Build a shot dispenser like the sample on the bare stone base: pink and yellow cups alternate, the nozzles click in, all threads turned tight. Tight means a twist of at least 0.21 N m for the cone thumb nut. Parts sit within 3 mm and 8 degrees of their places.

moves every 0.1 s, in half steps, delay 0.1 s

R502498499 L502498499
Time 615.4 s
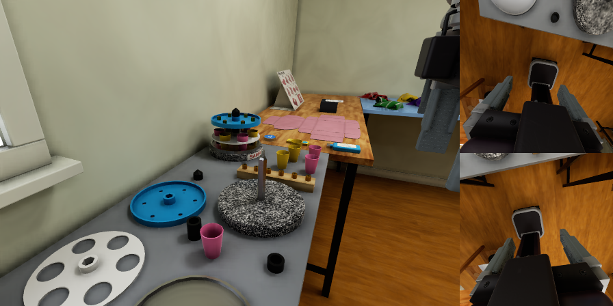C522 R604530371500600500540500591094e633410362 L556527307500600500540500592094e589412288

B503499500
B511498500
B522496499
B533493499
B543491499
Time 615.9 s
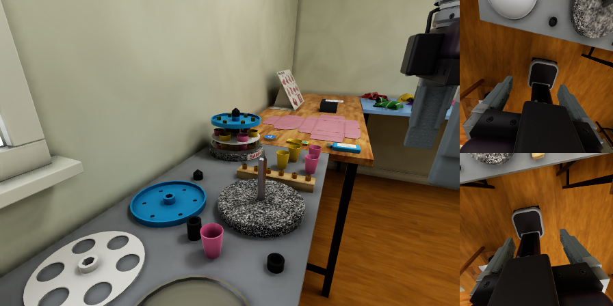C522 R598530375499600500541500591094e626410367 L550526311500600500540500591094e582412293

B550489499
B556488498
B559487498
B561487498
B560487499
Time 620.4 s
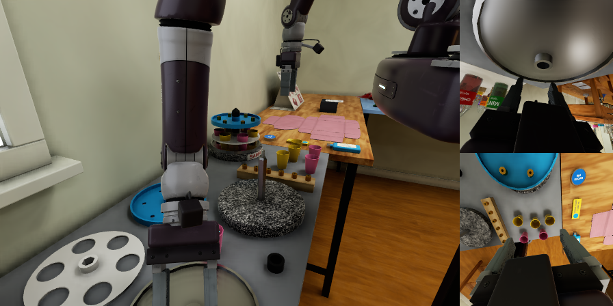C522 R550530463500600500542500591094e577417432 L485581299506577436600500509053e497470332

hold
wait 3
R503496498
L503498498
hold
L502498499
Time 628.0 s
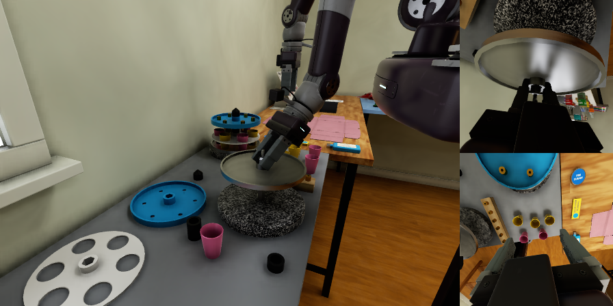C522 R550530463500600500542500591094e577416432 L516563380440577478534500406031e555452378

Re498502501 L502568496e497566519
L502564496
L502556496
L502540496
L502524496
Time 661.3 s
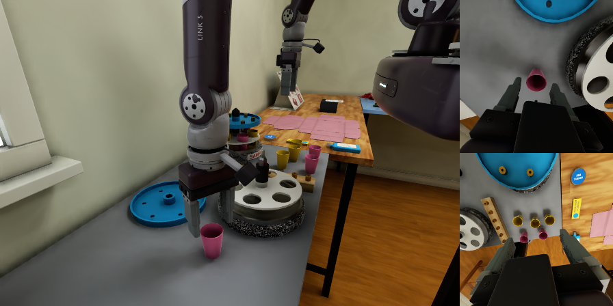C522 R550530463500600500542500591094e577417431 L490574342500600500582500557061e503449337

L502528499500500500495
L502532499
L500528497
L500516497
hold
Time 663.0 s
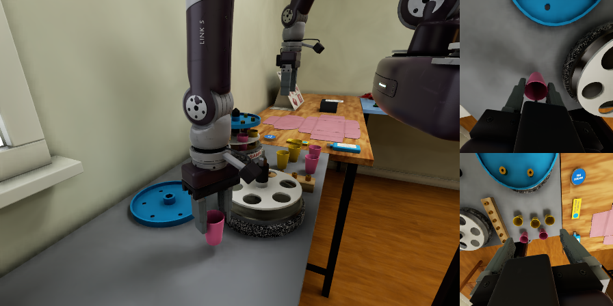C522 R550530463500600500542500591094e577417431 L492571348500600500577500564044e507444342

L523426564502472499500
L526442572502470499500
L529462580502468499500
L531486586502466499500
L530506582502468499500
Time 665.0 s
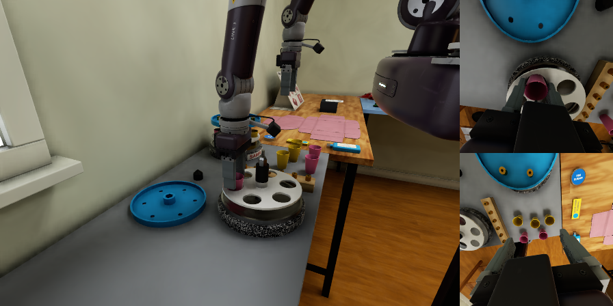C522 R550530463500600500542500591094e577417431 L502572379500600500543500590044e518450362

L500500497
hold
hold
L500500497500500500511
hold
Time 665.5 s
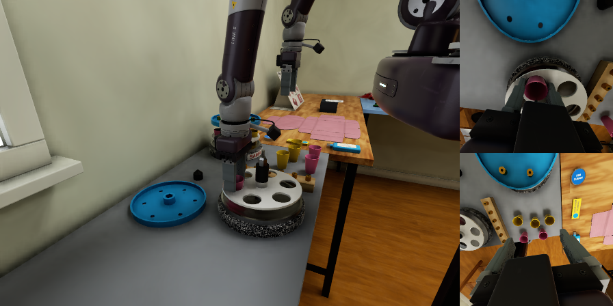C522 R550530463500600500542500591094e577417431 L502573379500600500543500590046e518450362

hold
hold
R500508493500500500494 L500484497
R497526482 L500458497
R495546472500500500485 L493444476
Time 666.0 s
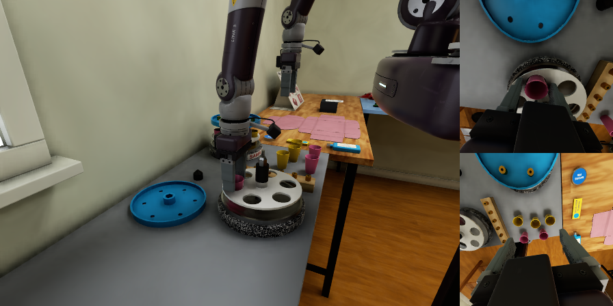C522 R550533462500600500542500591088e576418432 L502569379500600500543500590055e519447361

R493564461 L480444440
R491574455500500500492 L472448415
R488578452 L469452402
R488580452501500502495 L468456398
R490582454 L467458396
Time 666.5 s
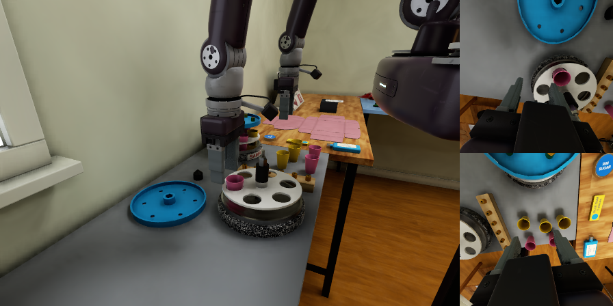C522 R547553451501600500542500591064e565431434 L495556358500600501543499590055e515433344

R492580457501500502497 L467462396
R493576459 L467466396
R494564467 L467468396
R496548481 L466470395
R499530491 L466472395
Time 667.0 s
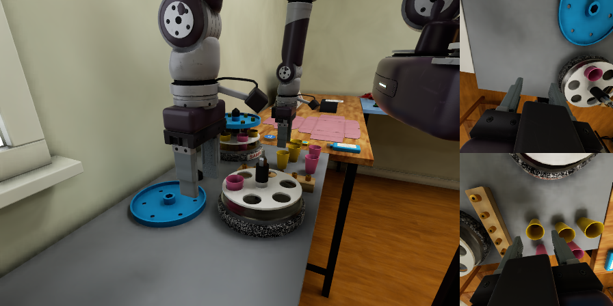C522 R545572442500600500542500591061e556446434 L486546330500600501543499590055e512425323

R500512497 L467474396
R502502499 L472478407
L478482430
L486490456
L496496481
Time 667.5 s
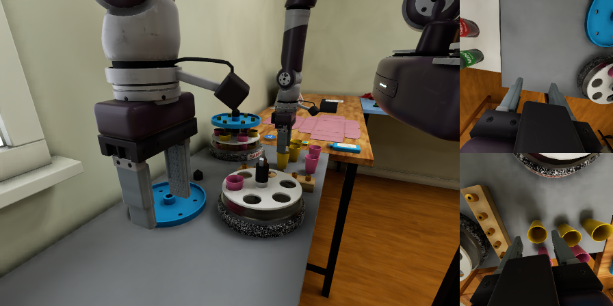C522 R545574441500600500542500591061e555448434 L479542309500600501543499590055e511423309

L499498496
hold
hold
hold
R501512502500502500497
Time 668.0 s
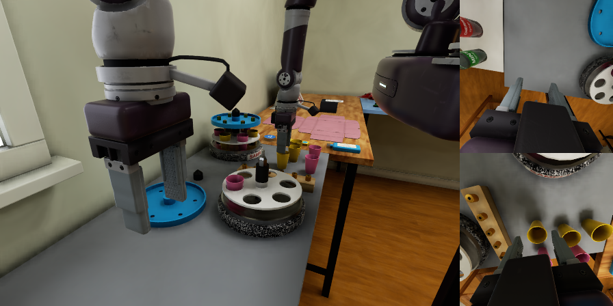C522 R545574441500600500542500591061e555448434 L479541309500600500543500590055e511423309

R501528502
R504532502500500500500e501534502 Le497502502
R504528502e508530497 Le497500502
R503516500e503516498
Re500504500
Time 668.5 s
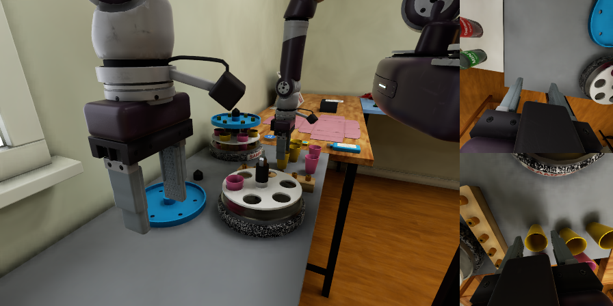C522 R545581442500600500542500591058e555455435 L479542309500600500543500590055e511423309

R500498500500500500497
R500498500500500500484
hold
hold
hold
R496476491
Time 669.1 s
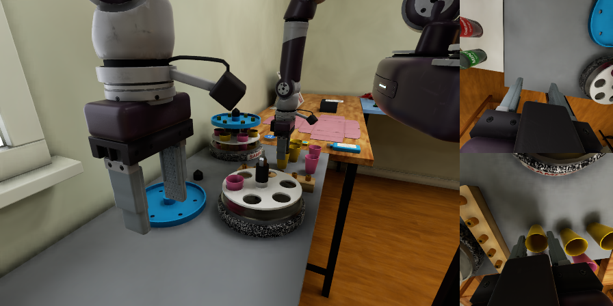C522 R545581442500600500542500591043e555455435 L479542309500600500543500590055e511423309

R485454479
R474434462
R463426450
R454430437
R447440427
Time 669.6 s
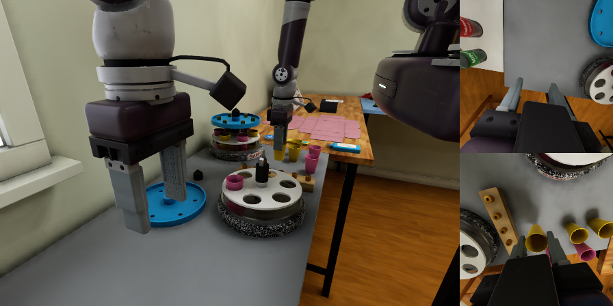C522 R538567433500600501542499591043e554441422 L479542309500600500543500590055e511423309

R441456422
R438472419
R433486415
R432494413498500501500
R435498414
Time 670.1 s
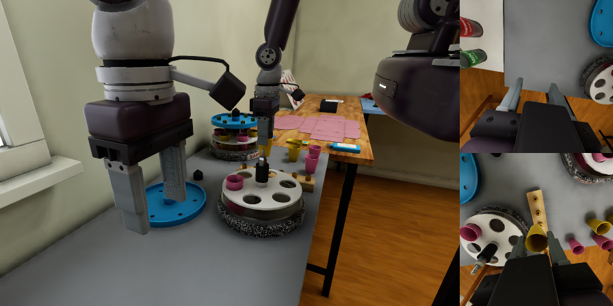C522 R521558411500600501542499591043e548437404 L479542309500600500543500590055e511423309

R440500420
R455508439
R471514462
R487512482
hold
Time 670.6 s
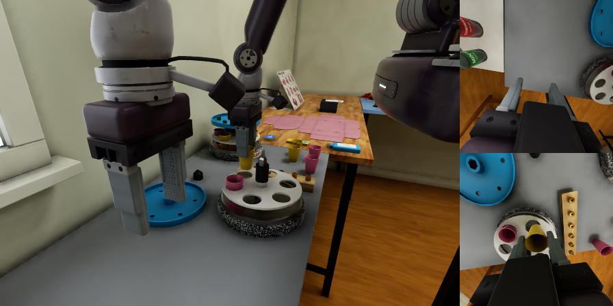C522 R509560395500600500542499591043e543442395 L479542309500600500543500590055e511423309

R503500500
R503500500
hold
hold
hold
hold
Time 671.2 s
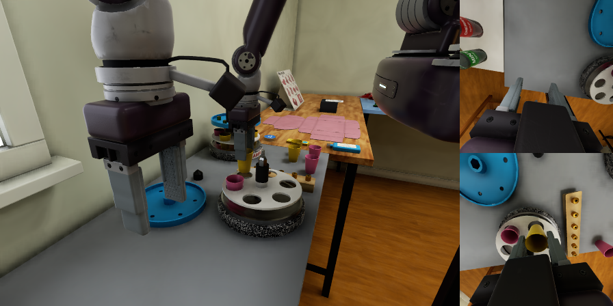C522 R508561394500600500542500591043e543442395 L479542309500600500543500590055e511423309

R502498503
hold
hold
hold
R504518499
R506538498
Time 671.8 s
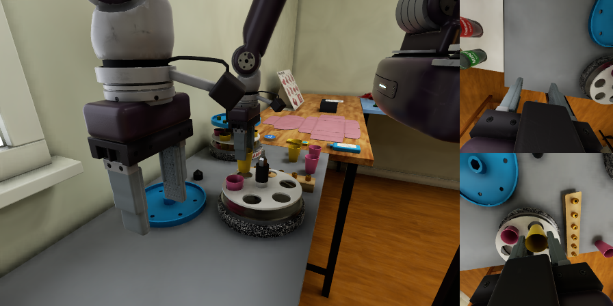C522 R509562395500600500542500591043e542444395 L479542309500600500543500590055e511423309

R504544499
R503542500
R503532500
R503520500
R503508500
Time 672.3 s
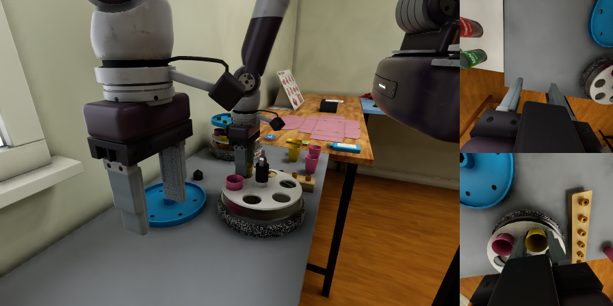C522 R509572394500600500542500591043e539452395 L479542309500600500543500590055e511423309

hold
hold
R503498500500500500512
hold
hold
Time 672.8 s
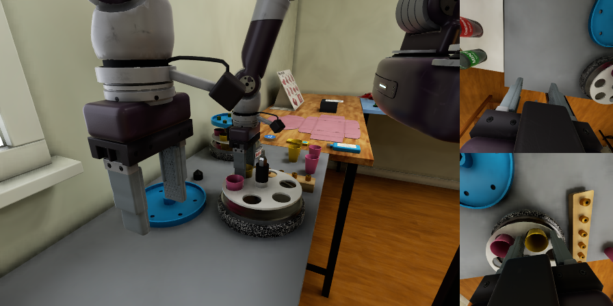C522 R509573394500600500542500591055e539452395 L479542309500600500543500590055e511423309

hold
R501494502
R501474502
R509452506
R539452521500504500500
R571462543500510500503
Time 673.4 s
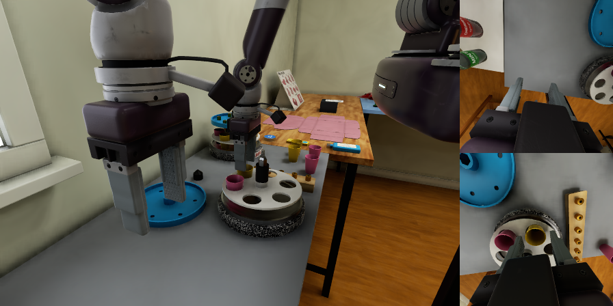C522 R512565396500600500543500590055e543445396 L478542309500600500543500590055e511423309

R588476556500512500500
R593486560500512500500
R594492559500512497500
R594496559500512497500
R594500559502512499500
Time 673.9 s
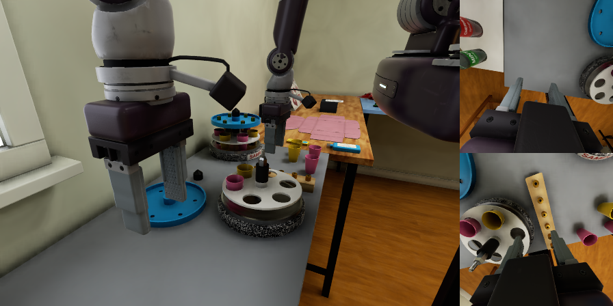C522 R535561412500600500553500585058e552436408 L479542309500600500543500590055e511423309

R596504560500512500503e553498551 Le498500501
R594514559500512500500e561510553 Le497500502
R592524555500512500500e540518565
R585534553499510498500e519530580 Le494498499
R575544548499508498500e522542577
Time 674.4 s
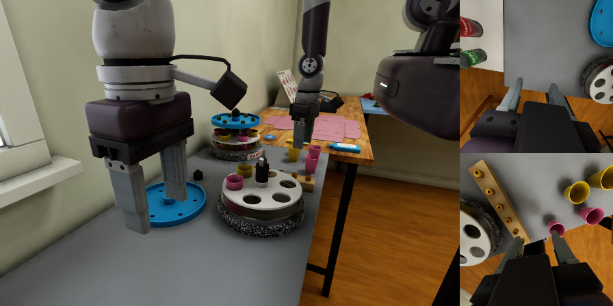C522 R559566427500600499561501579061e563439426 L479541309500600500543500590055e510422309

R553546534502506499500
R533538519503504500500
R516522506
R506508501502502499500
hold
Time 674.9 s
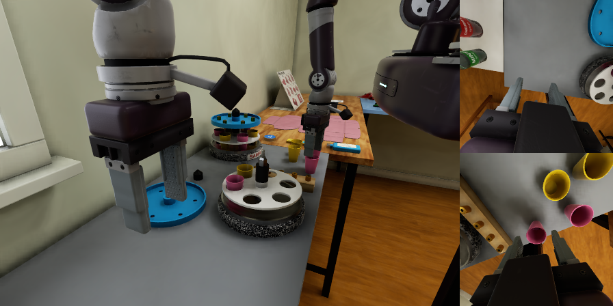C522 R567574433500600500564500577061e566448435 L479541309500600500543500590055e510423309

hold
hold
hold
R503512498500500500497
R503526498500500500495
R502530499
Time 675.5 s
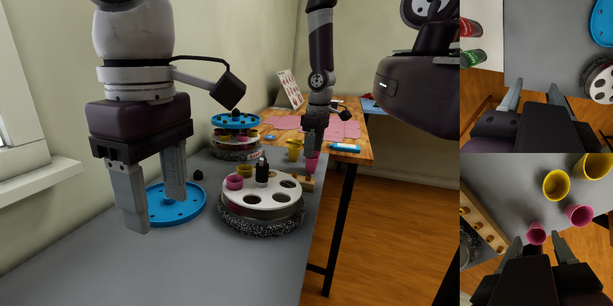C522 R567576433500600500564500576056e565451436 L479541309500600500543500590055e510423309

R502526499
R502514499
R502504499
hold
R502498499500500500486
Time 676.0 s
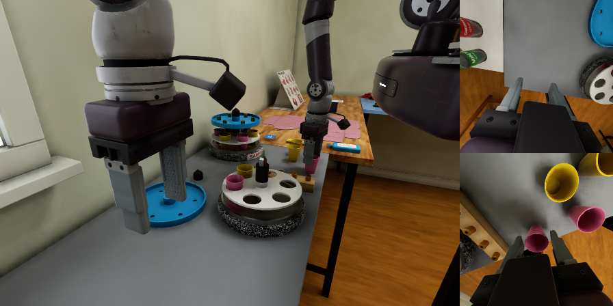C522 R567581432500600500564500576056e564454436 L479542309500600500543500590055e510423309

hold
hold
hold
hold
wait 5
R494478492501498502500
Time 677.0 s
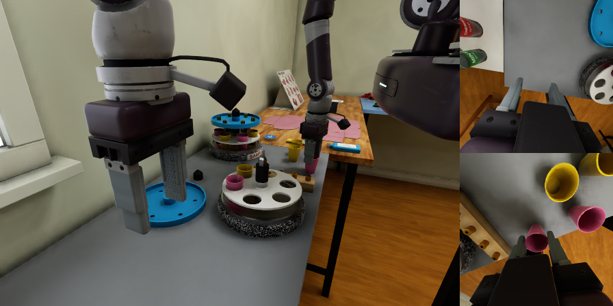C522 R567581432500600500564500576044e564454436 L479542309500600500543500590055e510423309

R486456483501496502500
R471438472500494500500
R458428461499492498500
R447430452500490500500
R441440446498490501500e472442432 Le502500499
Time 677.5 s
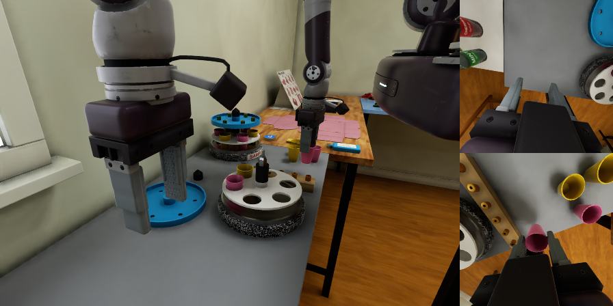C522 R558565424500600501559499580044e560438422 L479542309500600500543500590055e510423309

R434454441497488500500e458458436 Le502502499
R428470438499486498500e455474436 Le502502499
R424486433500486500500
R424494433500486500500
R424496433500486500500
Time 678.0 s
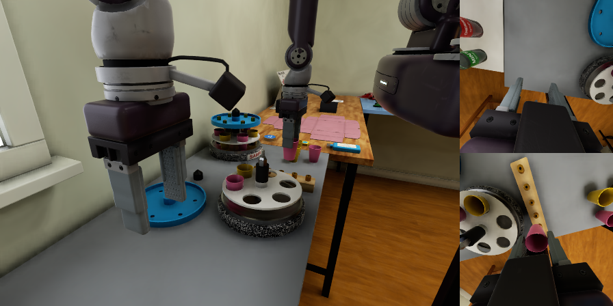C522 R538558407500600500549500587044e550432405 L478542309500600500543500590055e511423309

R429500437500486500500
R447508452498490501500
R467514470498494501500
R485512486
hold
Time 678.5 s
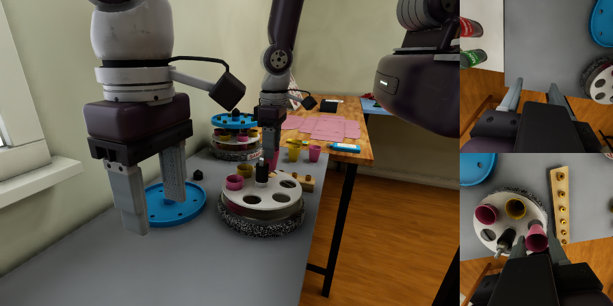C522 R526561395501600501542499591044e545436395 L478542309500600500543500590055e511423309

R503500500500500503500
hold
hold
hold
R503518500
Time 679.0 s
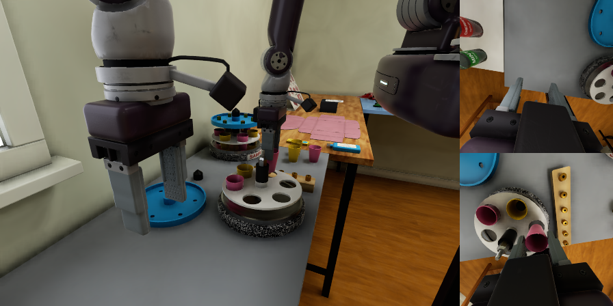C522 R526561395500600500542500591044e545436395 L479542309500600500543500590055e511423309

R504538502
R504548502
R504544502
R504532502
R503520500
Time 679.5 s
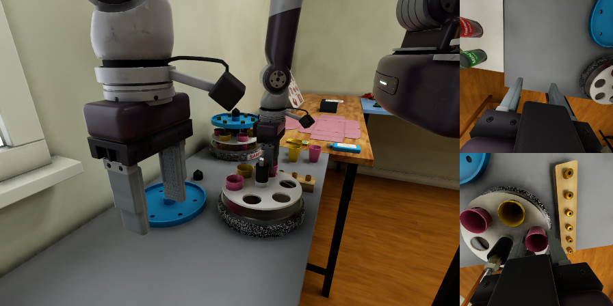C522 R526572396500600500542500591044e541446396 L478542309500600500543500590055e511423309

R503510500
R503502500500500500497
hold
R503502500
hold
hold
R503498500
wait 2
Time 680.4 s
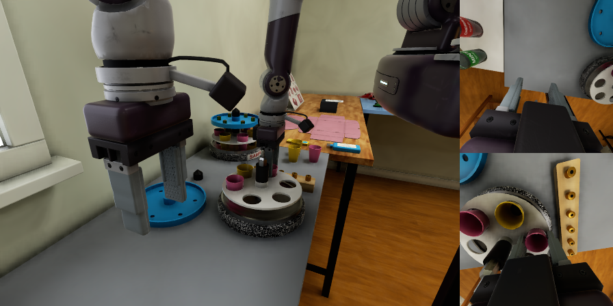C522 R526573396500600500542500591044e541447396 L479542309500600500543500590055e511423309

hold
R503498500500500500511
hold
hold
hold
R503492500
